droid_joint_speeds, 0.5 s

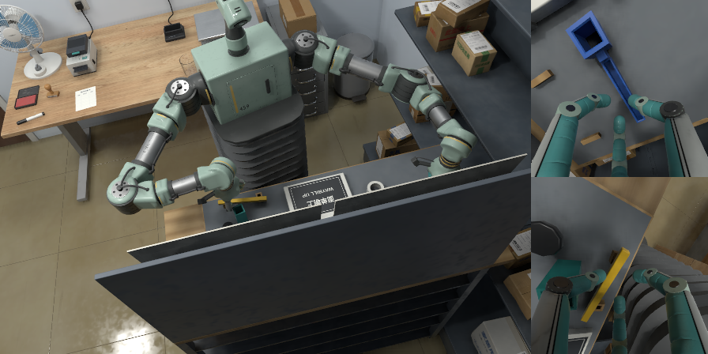R joints 79 51 -86 135 -117 112 67, 286 -203 933, -30 3 -95, -89 35 29, 43, tips 0 -30 146, 25 15 147, -26 15 147. L joints 72 46 -61 64 -145 121 140, 579 406 922, -2 -9 -100, -98 20 0, 30, tips 0 23 147, 20 -11 147, -20 -12 147. Torso joints 377. Base. Camera 1103 -262 2137, -56 13 -82, 40 91 -12

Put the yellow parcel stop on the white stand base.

[-0.11, 0.10, -0.08, 0.00, -0.12, -0.10, -0.08, 0.69, 0.000, 0.000, 0.000, 0.000, 0.000, 0.000, 0.000, 0.000, 0.000, 0.00, 0.00, 0.00, 0.00, 0.00, 0.00, 0.00, 0.79, 0.000, 0.000, 0.000, 0.000, 0.000, 0.000, 0.000, 0.000, 0.000, 0.000, 0.000, 0.000, 0.000]
